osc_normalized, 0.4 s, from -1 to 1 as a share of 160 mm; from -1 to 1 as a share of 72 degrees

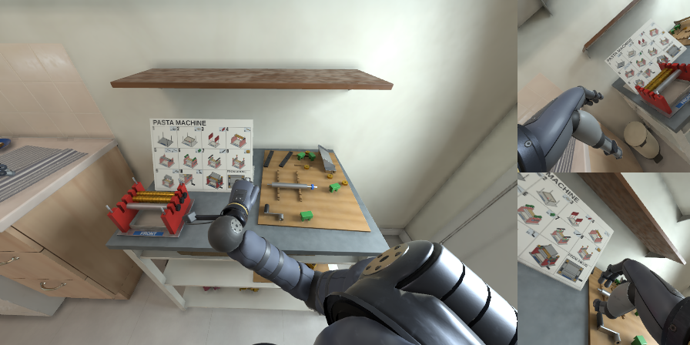R 485 -229 113, 42 -41 -81, 59 -55 59, 31, tips 15 24 124, 24 70 125, 6 70 125, -10 40 66, -21 39 59. L 693 321 254, 24 -29 -93, -59 71 -38, 96, tips 15 12 123, 21 -106 124, 4 -106 125, -13 -107 122, -28 -104 102. Base. Head -33 39. Camera 122 -47 537, 65 -43 -63, -55 -84 0

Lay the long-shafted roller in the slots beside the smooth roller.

[-0.024, -0.696, -0.192, 0.000, -0.012, 0.020, 0.35, 0.000, 0.000, 0.000, 0.000, 0.000, 0.000, 0.000, 0.000, 0.000, 0.000, 0.000, 0.000, 0.000, 0.000, 0.000, 0.000, 0.000, 0.000, 0.000, 0.000, 0.000, -1.00, 0.000, 0.000, 0.000, 0.000, 0.000, 0.000, 0.000, 0.000, 0.000, 0.000, 0.000, 0.000, 0.000, 0.000, 0.000, 0.000, 0.000, 0.000, 0.000, 0.000]
